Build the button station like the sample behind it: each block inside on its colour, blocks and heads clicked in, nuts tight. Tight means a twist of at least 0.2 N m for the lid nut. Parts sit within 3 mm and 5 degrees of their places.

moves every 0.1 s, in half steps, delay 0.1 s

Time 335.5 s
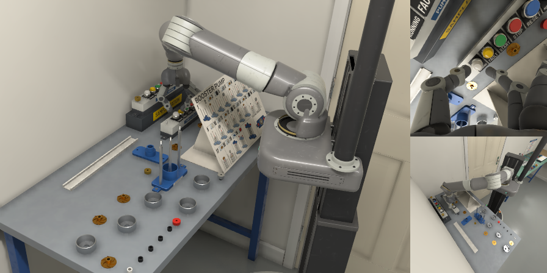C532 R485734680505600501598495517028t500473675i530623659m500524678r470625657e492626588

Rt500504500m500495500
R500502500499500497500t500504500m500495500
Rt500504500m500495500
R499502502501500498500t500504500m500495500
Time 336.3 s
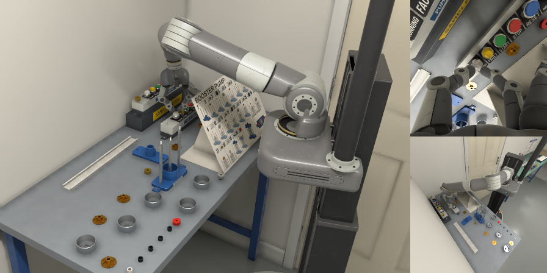C532 R485734680507600501598493517008t500481675i530622660m500513678r470625657e491628588

R500502500t500504501m500495500
Rt500504501m500496500
R500506500t500504500
R502510501t500505500
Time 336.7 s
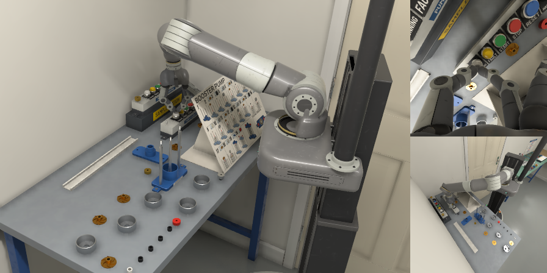C532 R485735680508600502598492517000t500486676i530622660m500508678r470625657e491628588

R500516500t500504498m500494497
R501520498t500505498i500501499m500491496r500498501
R501528496r500497502
R501534496i500499500r500498502
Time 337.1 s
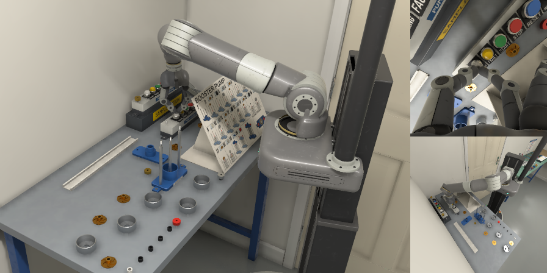C532 R485736680508600502598492517000t500488675i530621660m500509679r470623659e491629588

R501542496r500496503
R503548497
R503540497
hold
